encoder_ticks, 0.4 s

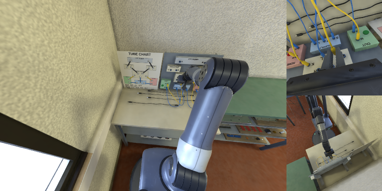R joints 11 41 75 11 34 -19, 670 -93 940, 51 1 -86, -2 100 0, 11. Torso joints 463. Camera 19 162 1486, 66 7 -75, 11 -99 0
2171,2519,2904,2170,2432,1829,11,463

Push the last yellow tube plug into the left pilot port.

2138,2555,2862,2142,2429,1882,0,463
